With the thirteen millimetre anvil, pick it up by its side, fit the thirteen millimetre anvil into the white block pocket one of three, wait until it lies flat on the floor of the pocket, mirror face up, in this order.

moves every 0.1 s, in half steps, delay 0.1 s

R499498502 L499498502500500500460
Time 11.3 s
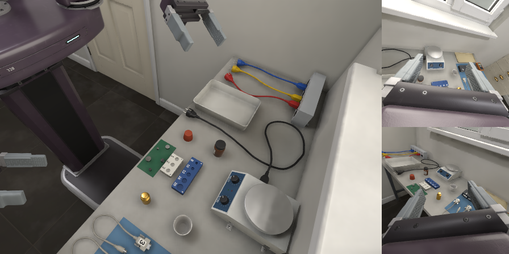C552 R427602291597519514520464409094e369526263 L513561354551541424424480438094e448480409

L493504499495496506460
Re499500502 L487512494489488517460e507498491
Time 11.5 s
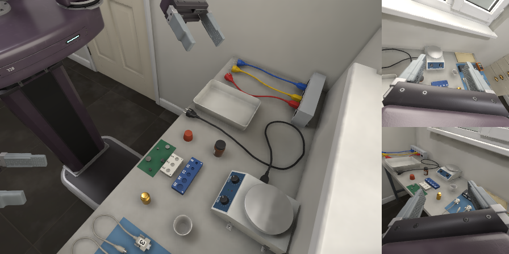C552 R427602291597519514520464409094e369526263 L513561354551541424424480438083e448480409

L478526490483478530467
L470538483476470542500
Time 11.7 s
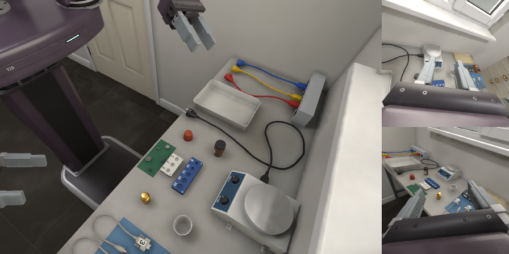C552 R427602291597519514520464409094e369526263 L512563353552541425430471435029e449480408

L464548481474466551500
L464550484475464557500
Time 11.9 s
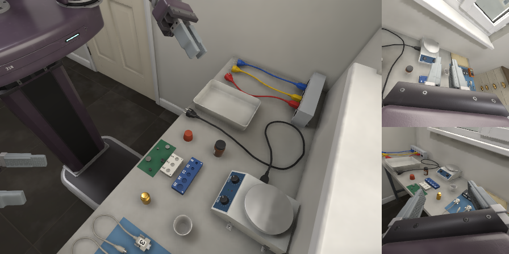C552 R427602291597519514520464409094e369526263 L508567351553543427444454432021e449481406

L466552485478462557500
L466558485478462554500
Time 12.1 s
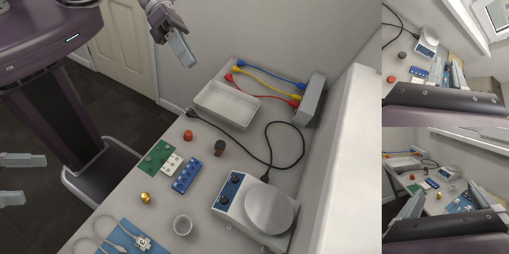C552 R427602291597519514520464409094e369526263 L505573349553548430464438430021e450482403

L468560485476460552500
L470562486477458551500
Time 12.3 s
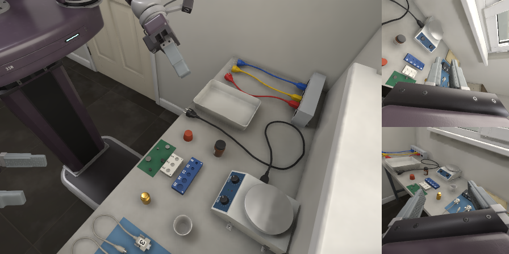C552 R427602291597519514520464409094e369526263 L501579347553552433487427433021e451484399

L470566486477456548500
L468568485475454547500
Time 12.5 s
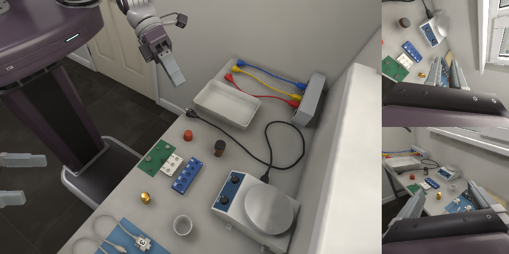C552 R427602291597519514520464409094e369526263 L498586345553557437511422439021e452486394

L471566485469452542500
L473566486464452538500e510562439
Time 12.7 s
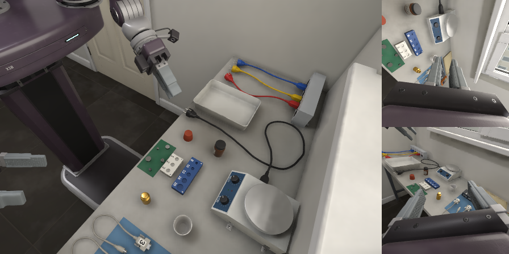C552 R427602291597519514520464409094e369526263 L495593343554560440534420451021e453491389

L474568487464454535500e509564438
L477568487467454538500
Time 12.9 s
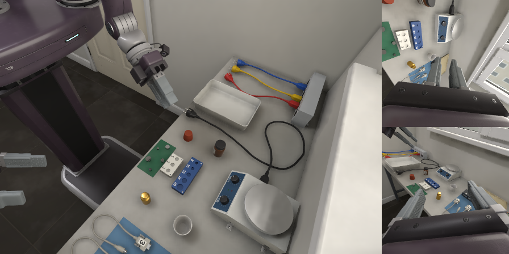C552 R427602291597519514520464409094e369526263 L493600341556559442552420469021e454497383

L479570488472452542500
L478570490472452544500
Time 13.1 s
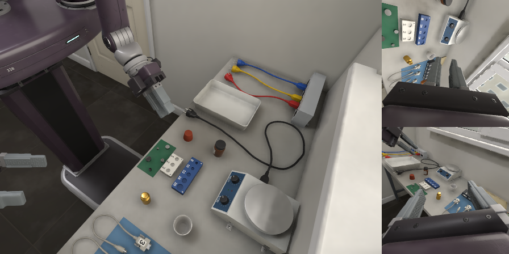C552 R427602291597519514520464409094e369526263 L491606340557560444563424483021e455503377

L478572490475452544500
L481572492478450544500
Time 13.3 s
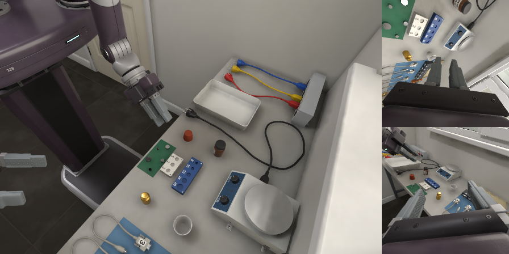C552 R427602291597519514520464409094e369526263 L489614338557564447576435503021e454509372

L483572492478448544500
L483570492478446541500
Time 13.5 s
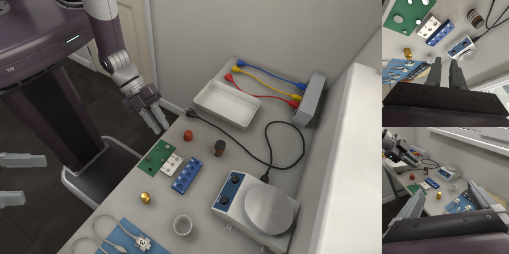C552 R427602291597519514520464409094e369526263 L487623336555569453584452527021e453514368

L486570492477444538500
L489570491478444537500
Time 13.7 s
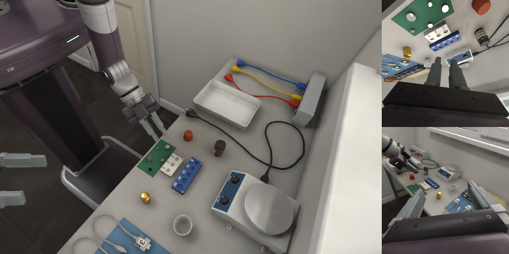C552 R427602291597519514520464409094e369526263 L485631335553574458582467547021e452519364

L493566492481446533500
L497558495482452529500
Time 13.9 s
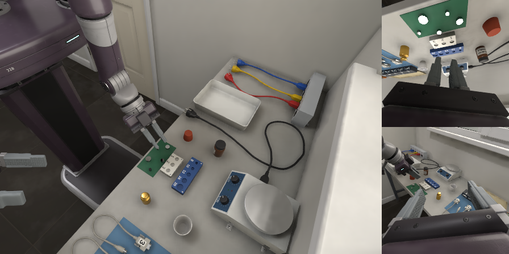C552 R427602291597519514520464409094e369526263 L485639334552577463574482565021e452525361

L498550496484460523500
L500544497489468517500
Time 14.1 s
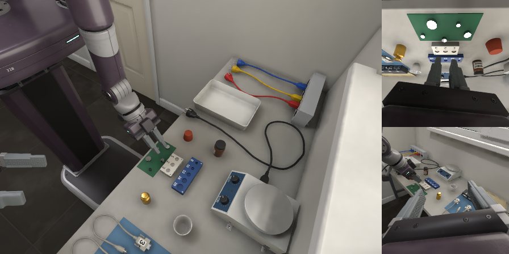C552 R427602291597519514520464409094e369526263 L485645333550580467563493577021e452529360

L502540497494478511500
L505534497498490506500
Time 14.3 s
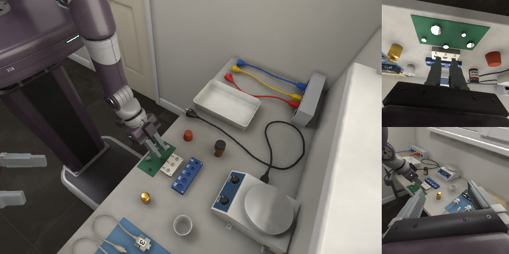C552 R427602291597519514520464409094e369526263 L485648332549581469556498583021e452534359

L504522498500498503500
hold
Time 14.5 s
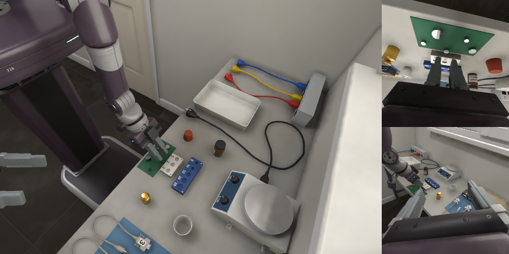C552 R427602291597519514520464409094e369526263 L485653332548582470552500585021e452537358

L500500503
hold
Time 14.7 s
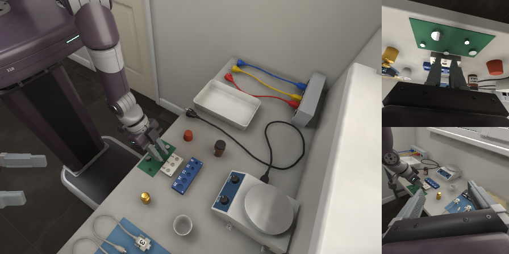C552 R427602291597519514520464409094e369526263 L486654331548583471552500585021e453538358

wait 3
L499496504
hold
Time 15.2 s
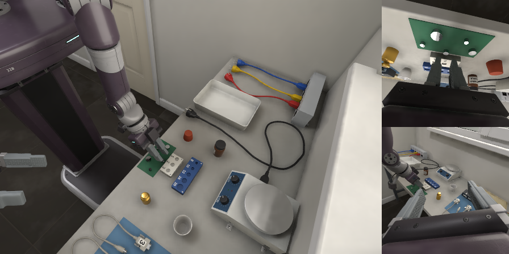C552 R427602291597519514520464409094e369526263 L486654332548583471552500585021e453538358

hold
L500500500
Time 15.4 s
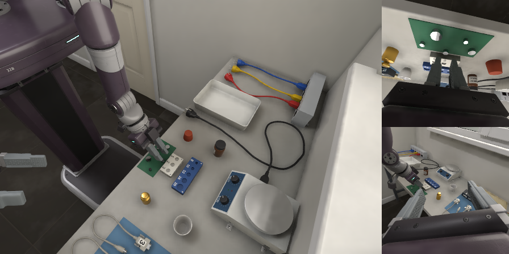C552 R427602291597519514520464409094e369526263 L485653332548583471552500585021e453538358

L505506497
L508514493
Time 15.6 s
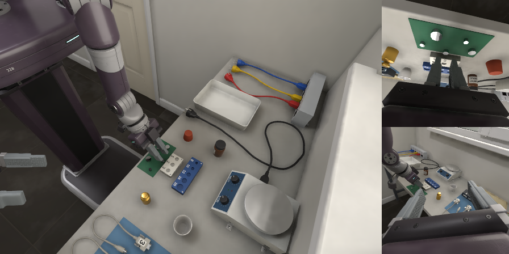C552 R427602291597519514520464409094e369526263 L486654332548583471552500585021e453538358

L508516493
L505514497
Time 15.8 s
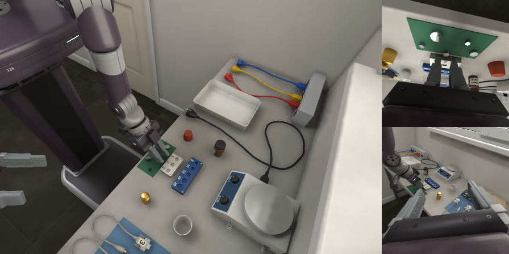C552 R427602291597519514520464409094e369526263 L487656331548583471552500585021e453540358

L502512501
L502508501
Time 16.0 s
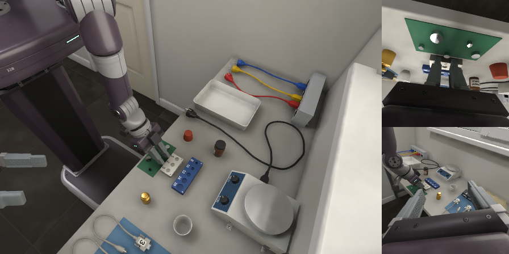C552 R427602291597519514520464409094e369526263 L487657330548583471552500585021e454542357

hold
hold
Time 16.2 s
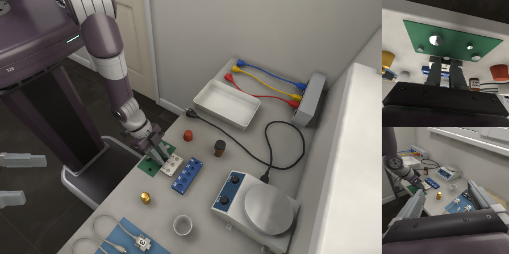C552 R427602291597519514520464409094e369526263 L487658330548583471552500585021e454543357

hold
L498498503500500500479
hold
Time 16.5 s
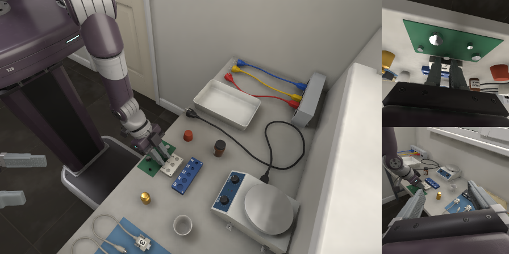C552 R427602291597519514520464409094e369526263 L487658330548583471552500585021e454543357

hold
hold
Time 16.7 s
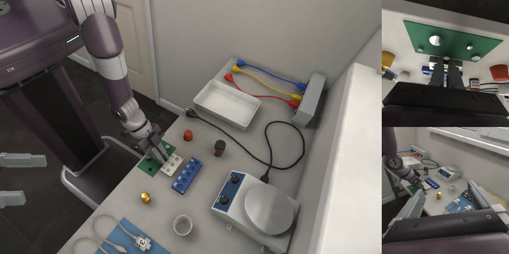C552 R427602291597519514520464409094e369526263 L487658330548583471552500585012e454543357

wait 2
L502486501
L502472501
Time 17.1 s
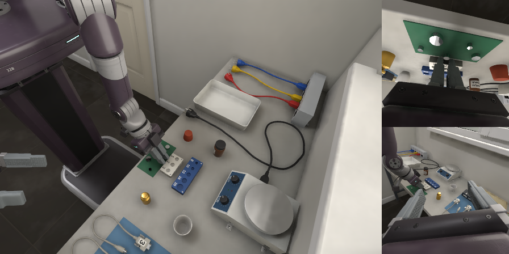C552 R427602291597519514520464409094e369526263 L487658330548583471552500585012e454543357

L513466503500496500500
L527472504500492500500
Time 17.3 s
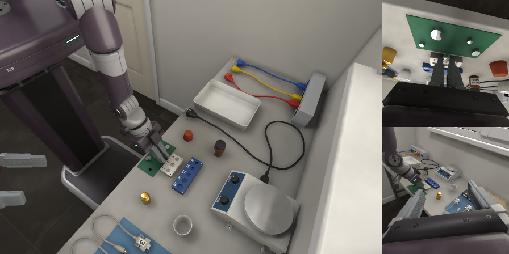C552 R427602291597519514520464409094e369526263 L488654330548583471552500585012e454540358

L546482503500490500500
L554492502500490500500
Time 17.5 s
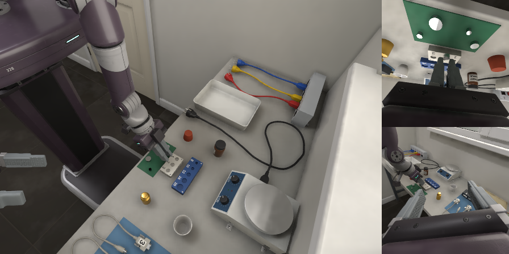C552 R427602291597519514520464409094e369526263 L491652330549583472550500587012e455538358

L547502505500490500500
L536504503
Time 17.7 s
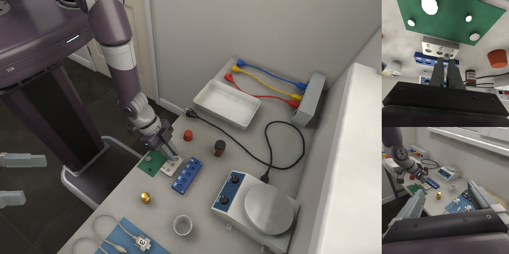C552 R427602291597519514520464409094e369526263 L497652330550583474546500589012e458537359

L517504504500496500500
hold
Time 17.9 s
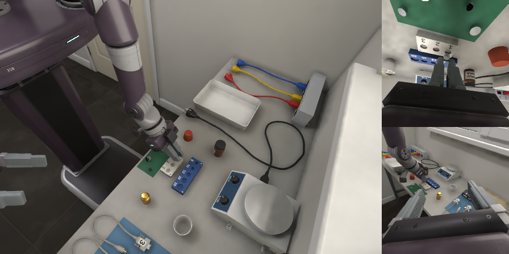C552 R427602291597519514520464409094e369526263 L500652331550583475545500589012e460538360

hold
hold
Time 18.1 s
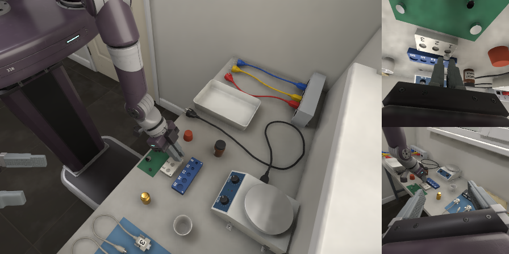C552 R427602291597519514520464409094e369526263 L501653331550583476544500590012e461539360

L498502503
L496504505
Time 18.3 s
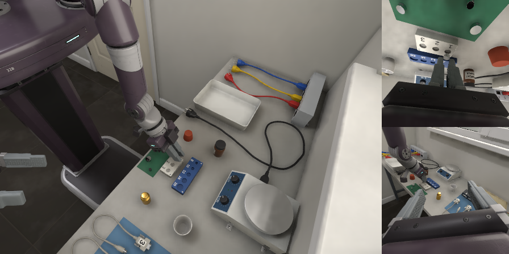C552 R427602291597519514520464409094e369526263 L500653331550583475544500590012e461539360

L498506503
L500506503
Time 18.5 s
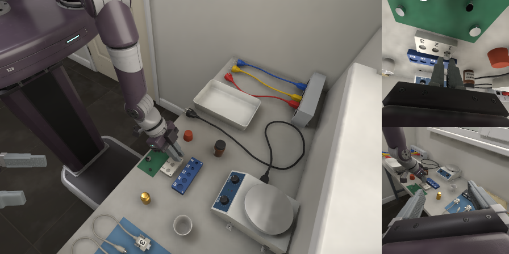C552 R427602291597519514520464409094e369526263 L500653331550583476544500590012e461539360

L500504503
L502502501
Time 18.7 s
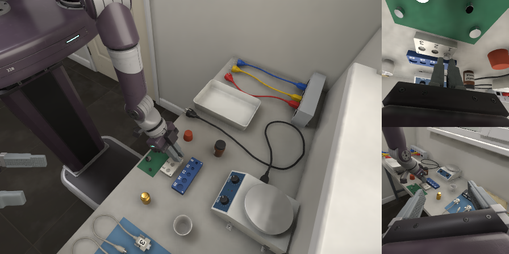C552 R427602291597519514520464409094e369526263 L500654331550583476544500590012e461540360

L500504503
L499504502
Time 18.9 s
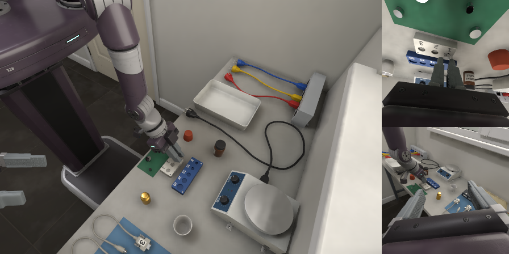C552 R427602291597519514520464409094e369526263 L500654331550583476544500590012e461540360

L499504502
L500504503
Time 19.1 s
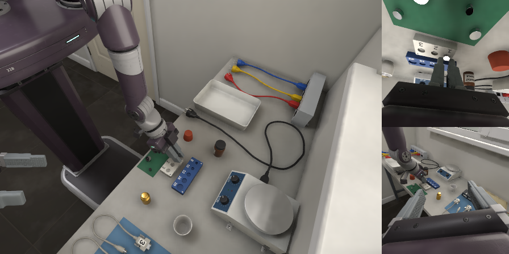C552 R427602291597519514520464409094e369526263 L500655331550583476544500590012e461541360

L502502501
hold
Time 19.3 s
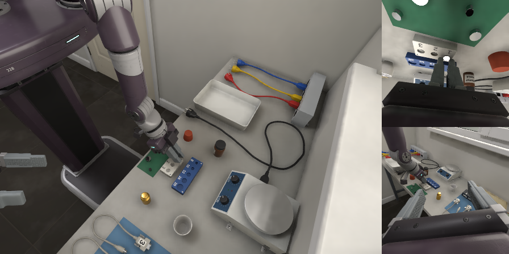C552 R427602291597519514520464409094e369526263 L500656331550583475544500590012e461542360

hold
L499500502498500499518
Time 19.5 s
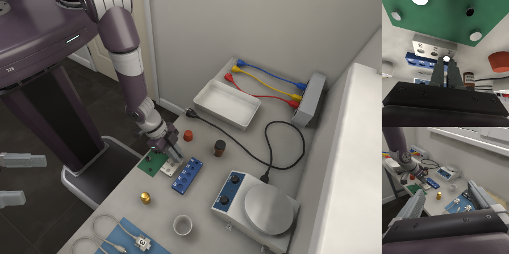C552 R427602291597519514520464409094e369526263 L500656331550583476544500590012e461542360

hold
hold
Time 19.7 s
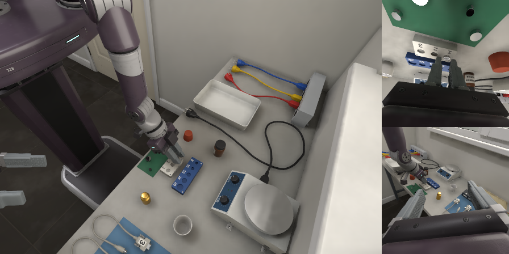C552 R427602291597519514520464409094e369526263 L500656331551583475544500590030e461542360

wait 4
L500498503
hold
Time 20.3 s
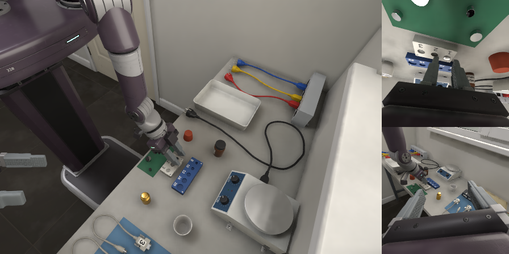C552 R427602291597519514520464409094e369526263 L500656331551583475544500590030e461542360

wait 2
L493480505500500500530
L488458508
